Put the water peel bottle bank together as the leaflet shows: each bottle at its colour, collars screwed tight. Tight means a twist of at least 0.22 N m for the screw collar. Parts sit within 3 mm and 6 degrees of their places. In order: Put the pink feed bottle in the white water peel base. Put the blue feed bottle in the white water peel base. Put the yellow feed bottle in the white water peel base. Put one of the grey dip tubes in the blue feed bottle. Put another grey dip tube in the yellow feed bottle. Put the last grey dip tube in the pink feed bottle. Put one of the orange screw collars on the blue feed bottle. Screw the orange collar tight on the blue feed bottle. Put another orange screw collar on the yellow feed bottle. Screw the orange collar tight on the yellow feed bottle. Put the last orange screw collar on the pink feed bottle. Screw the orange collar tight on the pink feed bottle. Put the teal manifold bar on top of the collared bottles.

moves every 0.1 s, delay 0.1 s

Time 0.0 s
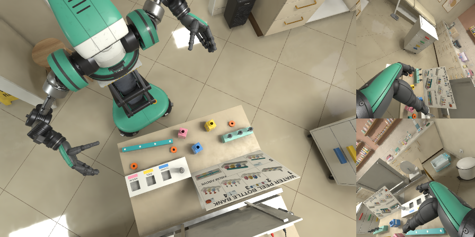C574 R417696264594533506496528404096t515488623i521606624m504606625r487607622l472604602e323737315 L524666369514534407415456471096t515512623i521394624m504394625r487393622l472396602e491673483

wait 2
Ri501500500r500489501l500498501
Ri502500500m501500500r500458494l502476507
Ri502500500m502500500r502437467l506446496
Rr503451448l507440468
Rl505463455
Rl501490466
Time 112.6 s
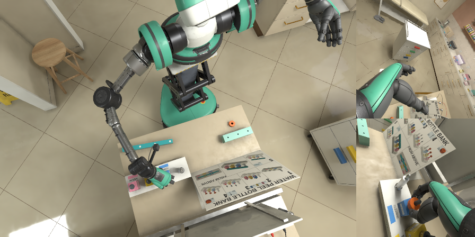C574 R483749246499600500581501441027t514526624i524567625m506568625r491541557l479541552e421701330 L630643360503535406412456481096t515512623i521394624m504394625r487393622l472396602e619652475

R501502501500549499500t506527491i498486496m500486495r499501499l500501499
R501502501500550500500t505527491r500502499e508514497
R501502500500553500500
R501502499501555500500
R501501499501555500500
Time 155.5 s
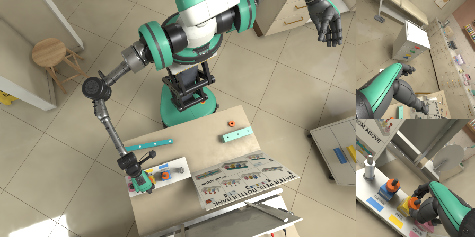C574 R462748240500600500537500407027t515526624i524568625m505568624r490541557l479540551e413691336 L630643360503535406412456481096t515512623i521394624m504394625r487393622l472396602e620652475

R501503500500549500500r500501499l500501500
R500502500500552500500e519523484
R500502499501553501500
R500502499501553501500
R500501499501552501500t504526491i497484495m500488496r500501499
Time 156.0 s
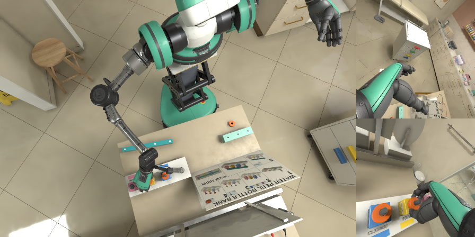C574 R462749240501600500452500412027t515526624i525568625m505568624r490542556l478542551e419699331 L630643360503535406412456481096t515512623i521394624m504394625r487393622l472396602e619652475

R500501499500540501500t502512497i499493498m500494498
R501501500500521501500t500501500i500501500m500501500r500499500
R500501500500494501500t500499500r500499500
R499501501501468501500t500499500i500502500m500502500
R499500501501452500500t500499500i500502500m500502500e461474522
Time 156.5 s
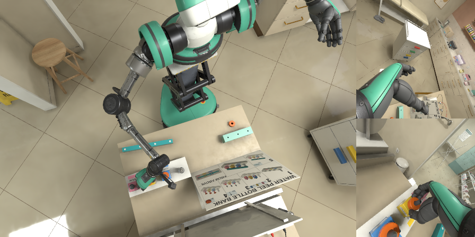C574 R463749240500600500426500433031t515524624i525570625m505569624r490542556l478542551e431707324 L631643360503535406412456481096t515512623i521394624m504394625r487393622l472396602e619652475

R499500501500447500500t500497500i500504500m500504500
R500499501500447499500t500491500i500507500m500508500r500498503l501498502
R500499501500447499500t500493500i499505500m501506501r500499506l501497503
R500498500499450499500t500496500m501503501r500499505l500498505
R499498499499454499500
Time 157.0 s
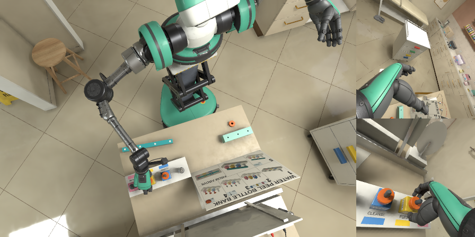C574 R463749240499600501508501400046t515516624i524577625m506578625r490541560l479539554e415694334 L630643360503535406412456481096t515512623i521394624m504394625r487393622l472396602e619652475

R499499499499457499500r500500502l500500502
R499499498499457499500r500500502l501500502
R499499498499456499500r500500502
R499499498500453499500r500500502l501500502
R500499498500450500500r500500502
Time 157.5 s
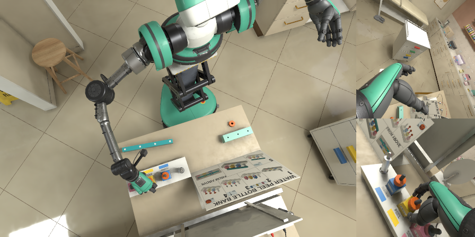C574 R462749240499600500581501442046t515516624i524577625m506577626r490540564l479539558e418698331 L630643360503535406412456481096t515512623i521394624m504394625r487393622l472396602e619652475

R501499499500448500500r500500502l500500501
R501499499500449500500l500500501
R501499500500461501500
R501498501500479501500t500501500i500499500m500498500
R499499501t500507500i500494500m500493500
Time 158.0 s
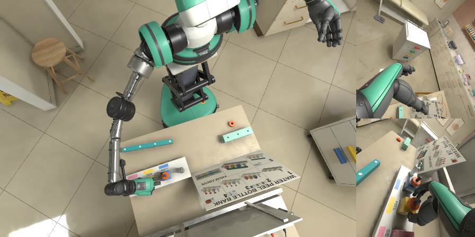C574 R463749240501600500600499508046t515516624i524577625m506577626r490540566l479539559e438701317 L631643360503535406412456481096t515512623i521394624m504394625r487393622l472396602e619652475

R499499501500502501500t500512500i500488500m500488500
Rt500511500i500489500m500489500
Rt500503500i500495500m500494500
Rt501507498i499497499m500496498
Rt502520494i499491497m500491496r500500497l500501498
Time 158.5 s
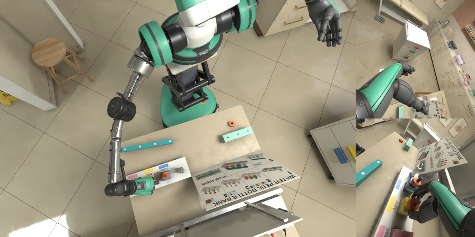C574 R463749240500600500600500508030t514522625i524568626m506567626r490540566l479539560e439700316 L630643360503535406412456481096t515512623i521394624m504394625r487393622l472396602e619652475

Rt504531489i498486495m499487493l501500497
Rt503532489i498485496m499486494r500500497l501500497
Rt503532489i498483495m499485494r500500497l501501497
R499500500m500485494r500500497l501500497
Rr500500497l500500498
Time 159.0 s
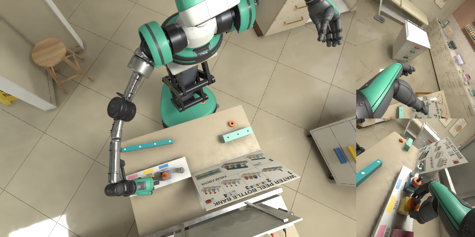C574 R462749240500600500600500508027t515525624i524568625m505567625r490540561l479540555e439700316 L630643360503535406412456481096t515512623i521394624m504394625r487393622l472396602e619652475

Rt503530489i498484495r500500497l500500498
Rt503529490i498485496m500486495l500501498
Rt503528491m500487495r500501498
R499500500500506500500t503527491i498486496r500501498l500501499
R499502500500524500500t503526492l500501499e469505521
R498502501500542500500t503525492m499487495r499501499
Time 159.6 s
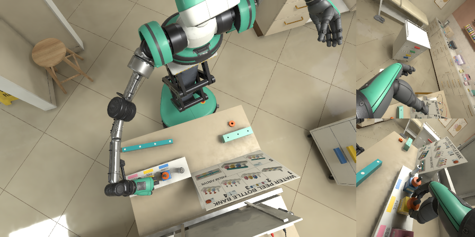C574 R462749240500600500600500505027t514525624i525568625m506567625r490541558l479540552e438701317 L630643360503535406412456481096t515512623i521394624m504394625r487393622l472396602e619652475

R498502502501552500500r499501499l500501499
R499502502501554499500i497487496m499488495
R500503502500551499500r500501499
R500503502499546499500
R500503502500543499500t504526491i498486496m500487495
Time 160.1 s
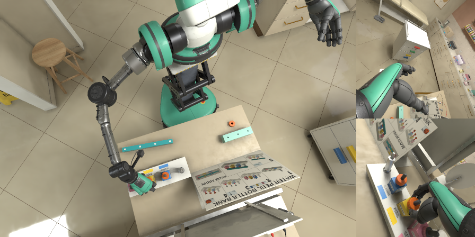C574 R462749239499600500571501430027t514525624i524568625m506567625r490542556l478542551e416696333 L630643360503534406412456481096t515512623i521394624m504394625r487393622l472396602e620652475

R500503502501543500500t504527491i498485496m500486495
R500503502501543500500t504528491i498484496
R500503501500539500500
R500502501500534500500
R500502501500522500500
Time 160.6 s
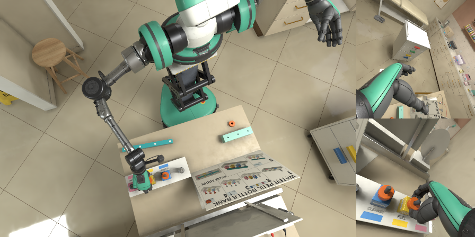C574 R462749240500600500505500400027t514525624i523568626m506567625r490543556l478542551e414692335 L630643360503535406412456481096t515512623i521394624m504394625r487393622l472396602e620652475

R500502501500510501500t504527491i498485495
hold
Rt504526492m500487495
R500502501501501500500
R500502501501509500500
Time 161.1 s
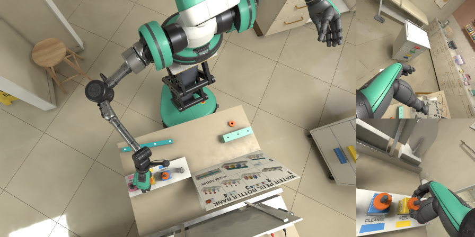C574 R462749240500600499486499401027t514525624i523568625m506567625r490543556l478542551e415695334 L630643360503535406412456481096t515512623i521394624m504394625r487393622l472396602e620652475

R500502501501520500500t505527491m499486495
R500502501501527500500e514514489
R500502500501528500500
R500502501501520500500
Rt510527491i498487496
